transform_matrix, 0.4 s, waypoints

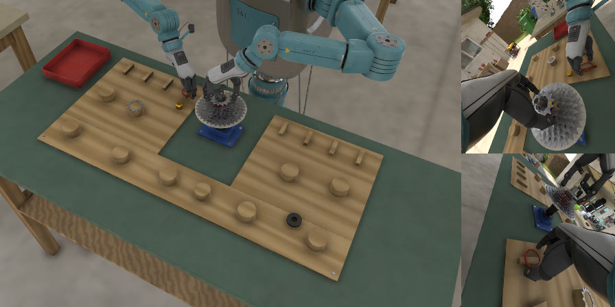R 447 -40 26, 0 1 -100, 42 91 1, 33, tips 15 14 125, 15 80 126, 6 44 74. L 501 138 141, 2 -3 -100, -70 71 -4, 39, tips 16 -10 124, 15 -84 126, 6 -44 71. Base. Camera 1160 662 960, -50 -36 -79, -61 79 2
right matrix: -0.907 0.422 0.004 0.447 0.422 0.906 0.013 -0.040 0.002 0.014 -1.000 0.026; gripper: 0.033; thumb: 0.015 0.014 0.125; index: 0.015 0.080 0.126; middle: 0.006 0.044 0.074
left matrix: -0.713 -0.701 0.025 0.501 -0.702 0.712 -0.031 0.138 0.004 -0.039 -0.999 0.141; gripper: 0.039; thumb: 0.016 -0.010 0.124; index: 0.015 -0.084 0.126; middle: 0.006 -0.044 0.071
base: 0.000 0.000 0.000

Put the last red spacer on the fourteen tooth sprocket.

right matrix: -0.906 0.423 0.007 0.447 0.423 0.906 0.013 -0.040 0.000 0.015 -1.000 0.021; gripper: 0.031; thumb: 0.015 0.017 0.125; index: 0.015 0.077 0.125
left matrix: -0.713 -0.701 0.027 0.501 -0.701 0.712 -0.031 0.138 0.002 -0.041 -0.999 0.141; gripper: 0.036; thumb: 0.016 -0.011 0.124; index: 0.015 -0.082 0.126; middle: 0.006 -0.044 0.072
